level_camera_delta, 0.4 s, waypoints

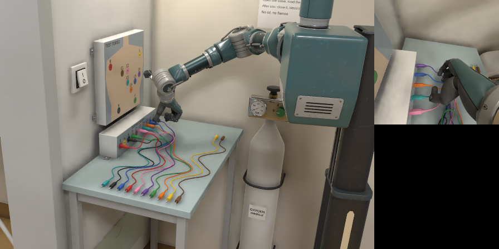R -73 597 1574, -35 93 9, 65 17 74, 19, tips 17 23 107, 17 71 108, 7 44 74, -10 40 66, -21 40 59. Base. Camera 656, 2 36 93, 100 -4 0

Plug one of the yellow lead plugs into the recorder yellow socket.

R554490494501533497527t499482515i498517516m500500500r500500500l500500500 B500500500
